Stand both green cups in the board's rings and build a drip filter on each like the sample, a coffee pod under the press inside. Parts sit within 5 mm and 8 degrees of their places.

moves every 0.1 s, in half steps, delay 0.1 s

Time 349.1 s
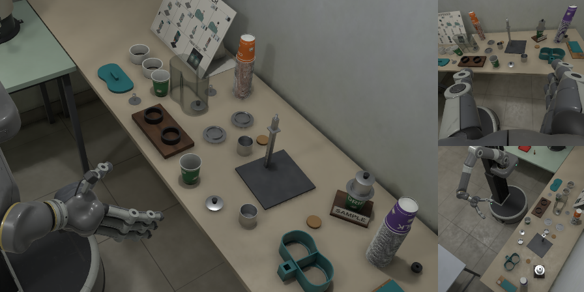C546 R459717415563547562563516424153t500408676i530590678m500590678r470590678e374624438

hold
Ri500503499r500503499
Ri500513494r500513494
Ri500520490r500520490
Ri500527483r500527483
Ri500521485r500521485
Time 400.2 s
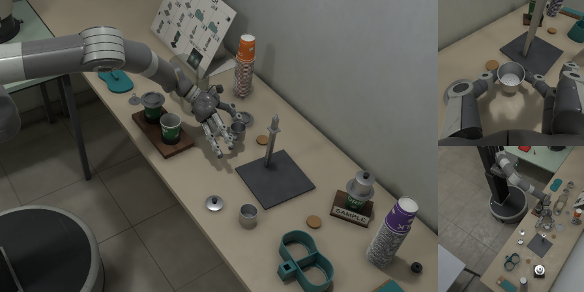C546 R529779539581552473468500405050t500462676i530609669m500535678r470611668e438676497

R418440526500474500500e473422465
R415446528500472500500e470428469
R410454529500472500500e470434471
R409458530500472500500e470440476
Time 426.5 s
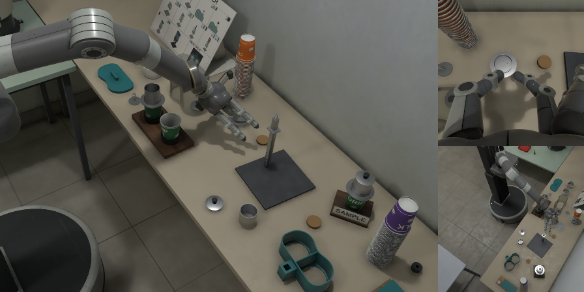C546 R529782562557576531549499413017t500474676i530624657m500514678r470625657e434663493

Rt500504500m500495500
Rt500504500m500495500
Rt500504500
Rt500504500
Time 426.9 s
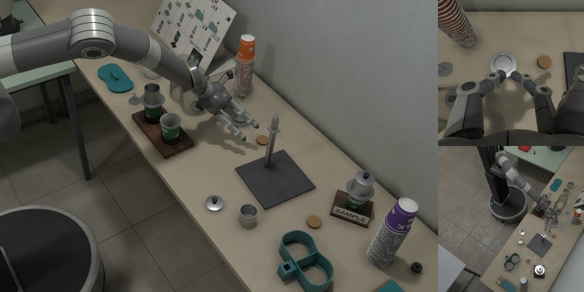C546 R529782562557576531549499413007t500478675i530624657m500508678r470625657e434663493

Rt500504500
R506502506t500497500m500514500
R518506520500502500500t500487500m500522500
R528512532500504500500t500479500m500528500
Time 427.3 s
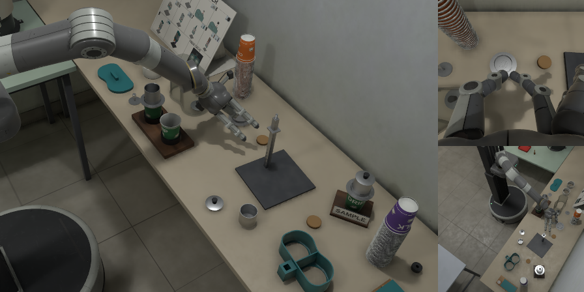C546 R529782562557576531549499413004t500482676i530624657m500509678r470625657e434663494

R531520542500504500500t500474500m500529500
R526524538t500479500m500521500
R518524531500502500500t500487500
R511516519
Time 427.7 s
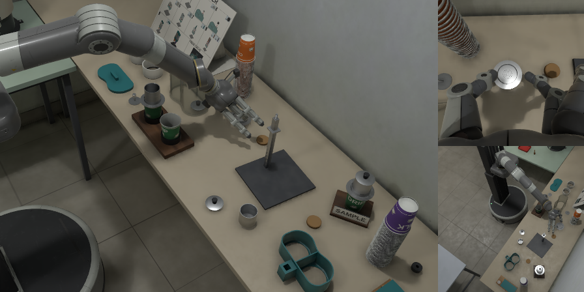C546 R535786570557577530547500412062t500457676i530624657m500542678r470625657e435669506

R505506509
R503500501499500498500
hold
hold
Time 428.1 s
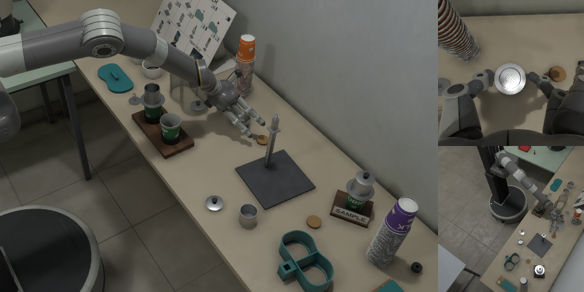C546 R536789573557576529546499411072t500451676i530624657m500547678r470625657e436672508

R499522503
R499542503
R499544503498502501500e507534508
R503528501
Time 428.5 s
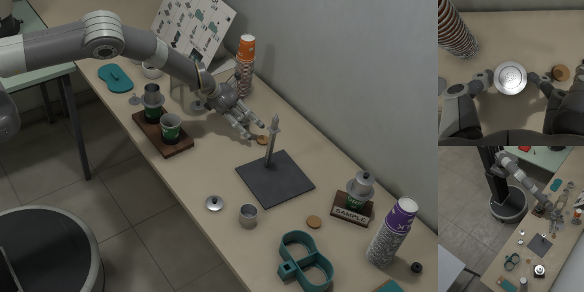C546 R536793573557577529546499411072t500451676i530624657m500547678r470625657e436675510

R502514499
hold
hold
Rm500496500
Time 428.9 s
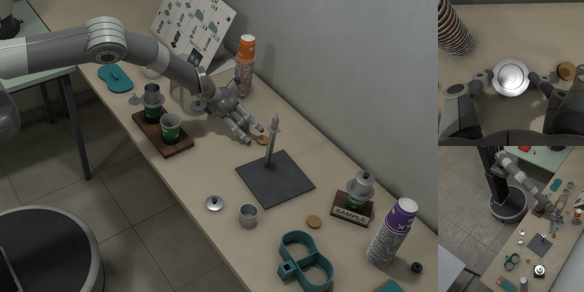C546 R536797573557577528545499411073t500451676i530624657m500547678r470625657e437679510

Rm500495500
hold
Rm500495500
Rm500495500
Rm500495500
Rm500495500
Rm500495500
Rt500501500m500498500
Rt500504500i500497503m500494499r500496503
R497500499i500493506r500493506
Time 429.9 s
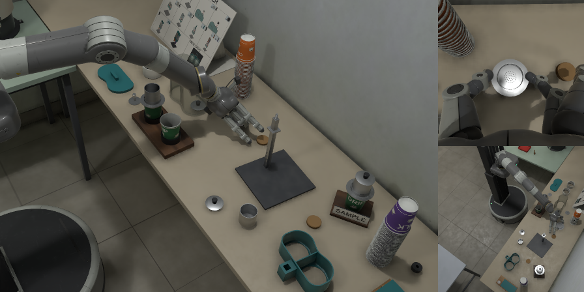C546 R536797573558577528545498411067t500451676i530624657m500541678r470625657e437678510

R491486489i500493506m500494499r500493506
R482470476i500492506r500492506
R473448460502498499500t500505499i500492506m500495499r500492506
R465434451503496501500t500505499i500492506m500495499r500492506e485430430
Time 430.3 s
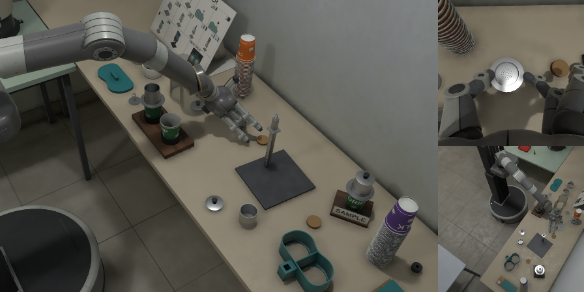C546 R534792570558577528546498411059t500454676i530616664m500536677r470615664e436674507

R456432447501494502500t500505500i500492505r500492505e479426427
R465458467t500504500i500513490m500497501r500513490e483450454
R484486488t500504501e492480486
Rt500504500m500498501e498496504
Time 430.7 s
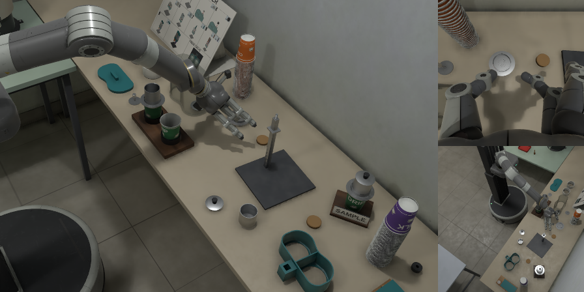C546 R526781561557576530548499412049t500459675i530617664m500531677r470617664e433661493

Rt500504500m500496500
Rt500505500m500496500
Rm500496500
Rt500505500m500496500
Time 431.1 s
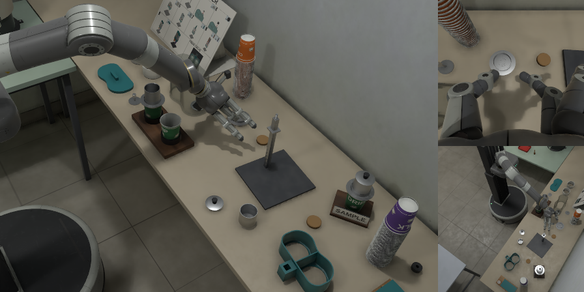C546 R526781561557577530548499412040t500464676i530625657m500527678r470625657e433660493

Rt500505500m500496500
Rm500496500
Rt500504500m500496500
Rt500504500m500496500
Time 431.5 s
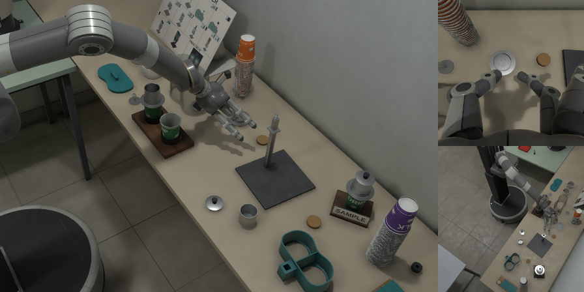C546 R526781561557577530548499412031t500469676i530625657m500523678r470625657e433660493

Rt500504500m500496500
Rt500504500m500496500
Rt500504500m500496500
Rt500504500m500496500
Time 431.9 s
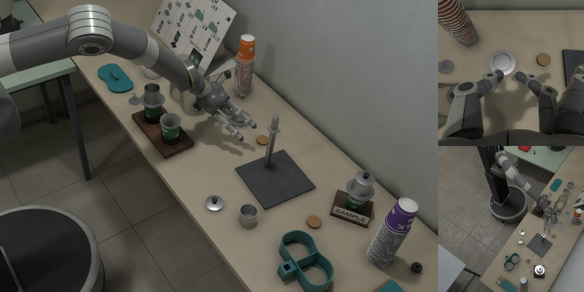C546 R526781561557577530548499412022t500473676i530625657m500518678r470625657e433660493

Rt500504500m500496500
Rt500504500m500496500
Rt500504500m500496500
Rt500504500m500496500
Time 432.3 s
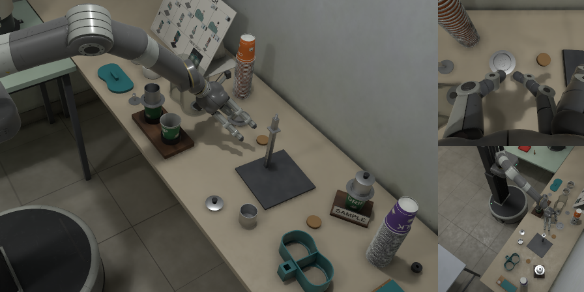C546 R526781561557577530548499412013t500478676i530625657m500513678r470625657e433660493

Rt500504500m500496500
Rt500504500m500496500
Rt500504500m500496500
Rt500502500m500501500
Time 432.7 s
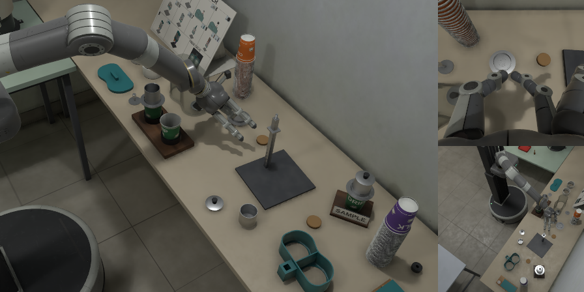C546 R526781561557577530548499412004t500482676i530625657m500509678r470625657e433660493

R508504509t500492500m500514500
R523510524500502500500t500483500m500523500
R531518538t500476500m500528500
R534524547500502500500t500474500m500527500
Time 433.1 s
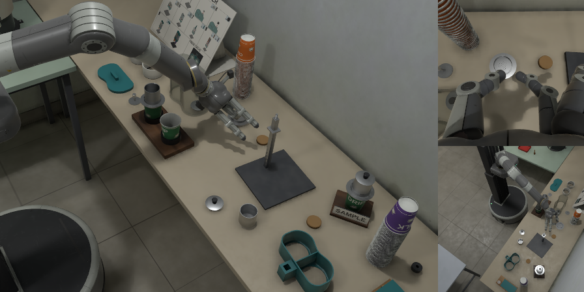C546 R530783564557577530547499412027t500474676i530625657m500524678r470625657e433662498

R528526544m500519500
R520524535499502498500m500510500
R513516518
hold
